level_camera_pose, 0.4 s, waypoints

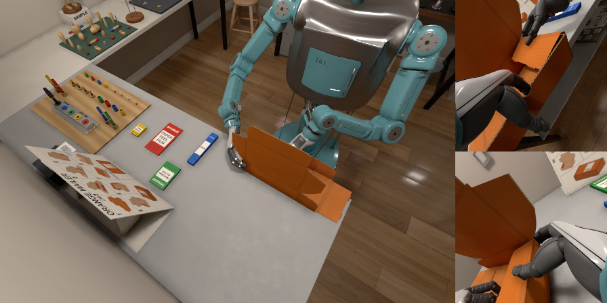R 48 787 492, 75 25 -61, -66 19 -73, 65, tips 22 9 125, 21 87 126, 4 89 126. L 214 833 508, 4 100 4, 82 -5 57, 69, tips 15 0 125, 21 -79 126, 4 -90 125. Base. Camera 853, -4 83 55, 100 5 0
R512697373575525439434519427065t500500500i500500500m500500500 L553708377504600504582495557069t500500500i500500500m500500500 B500500500

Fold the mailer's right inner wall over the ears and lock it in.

R512698373575526439434519427066t493498500m500498500 L555705378506600504584493555094t500503500i500476498m501485500
